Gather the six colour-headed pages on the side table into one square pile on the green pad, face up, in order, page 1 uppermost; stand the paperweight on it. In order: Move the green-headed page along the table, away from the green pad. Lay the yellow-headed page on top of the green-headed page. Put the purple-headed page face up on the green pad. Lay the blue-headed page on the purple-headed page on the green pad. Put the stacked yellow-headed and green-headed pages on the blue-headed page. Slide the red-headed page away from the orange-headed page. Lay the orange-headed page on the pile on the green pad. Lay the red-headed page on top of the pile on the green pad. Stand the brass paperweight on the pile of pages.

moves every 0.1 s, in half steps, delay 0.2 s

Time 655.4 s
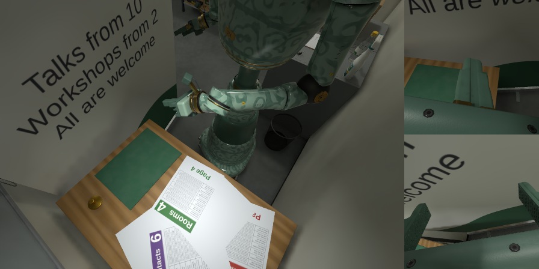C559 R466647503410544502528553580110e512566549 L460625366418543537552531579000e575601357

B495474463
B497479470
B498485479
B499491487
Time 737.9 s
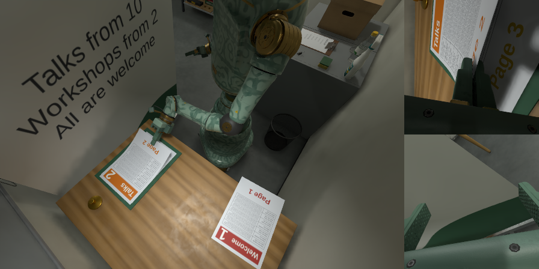C559 R475704530412544516540553575110e529622564 L439700354452561437537579549002e526650353

hold
hold
L500498500
hold
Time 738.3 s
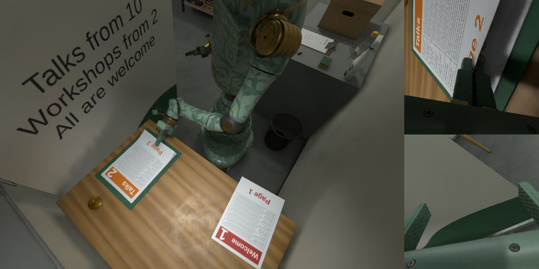C559 R475704530412544516540553575110e529622564 L441705356453564439539577551002e527650354

hold
L500500500500500498511
hold
L500498500
hold
L510498511
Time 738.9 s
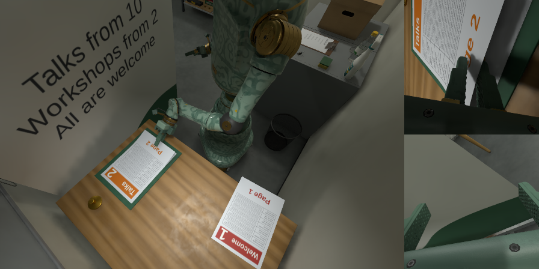C559 R475704530412544516540553575110e529622564 L441705356453564439539577550013e527650354

L522496529
L535484546
L539468551502498500500
L547452546
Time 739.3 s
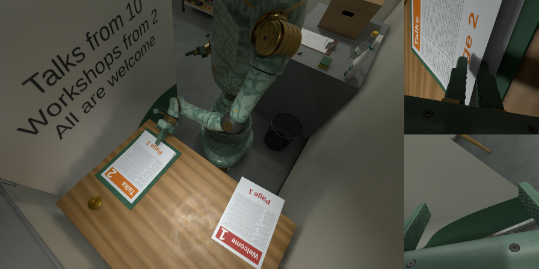C559 R475704530412544516540553575110e529622564 L444704360453564439539577551013e530652356

L558442536
L574452512496496501500
L589478484493494505500
L597500460487494508500
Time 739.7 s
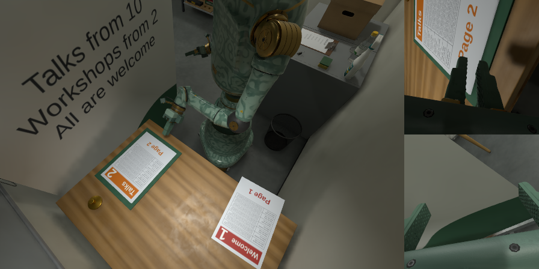C559 R475704530412544516540553575110e529622564 L453696368454565440539576552013e536655358

L600508452485494508500
L600510452485494508500
L598510452485492510500
L598510452485492510500
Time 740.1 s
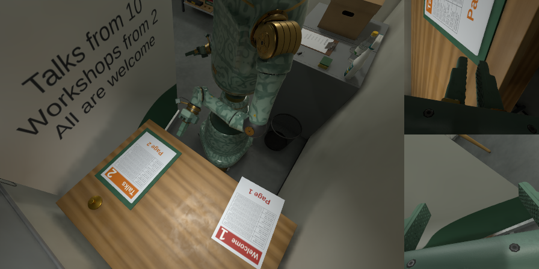C559 R475704530412544516540553575110e529622564 L472694362453558434534581547013e553654352

L598510452487494508500
L599512454487494508500
L599512454487494508500
L599514456489496506531
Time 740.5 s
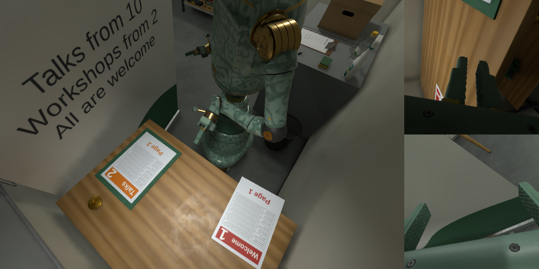C559 R475704530412544516540553575110e529622564 L495696351453547426525588540013e572647343

L599514456491498505500
L599516458491498505500
L599518458491498505500
L597518460492498503500
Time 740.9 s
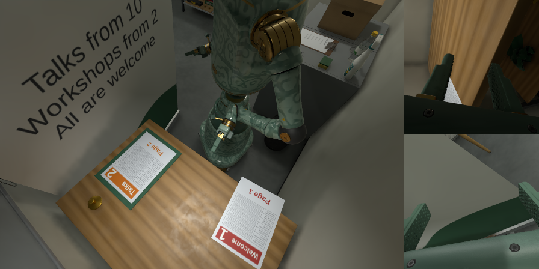C559 R475704530412544516540553575110e529622564 L516699342452539421520592534044e584639338

L597518460494498503500
L599518458494500503500
L599520458492500503500
L595520455492500503500
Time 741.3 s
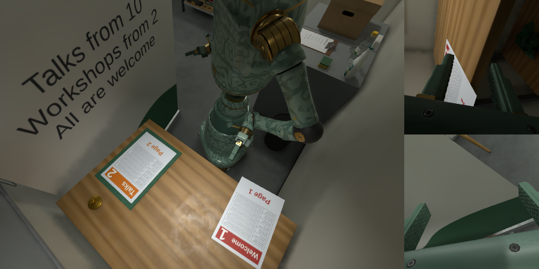C559 R475704530412544516540553575110e529622564 L536703333452534419517594529044e592632335

L592520449494498503500
L589518441496498503500
L584518436496498503500
L574518439496500503500
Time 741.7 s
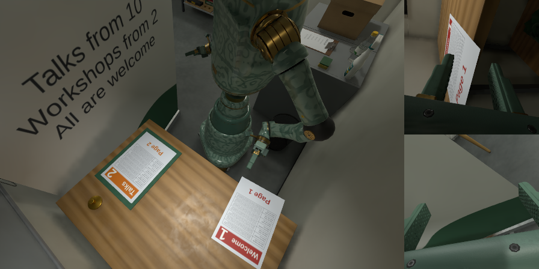C559 R475704530412544516540553575110e529622564 L554707325451529418515596525044e596629336

L562516449
L542512466498498500500
L518504483
hold
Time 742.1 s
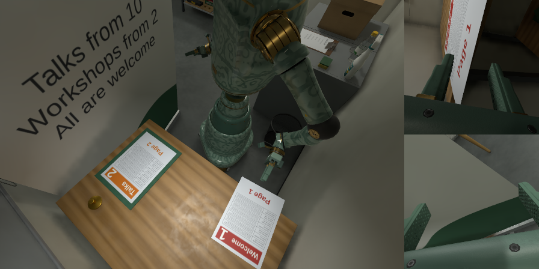C559 R475704530412544516540553575110e529622564 L571711311450526417513597522044e599627337

hold
hold
L487500478
L474500455
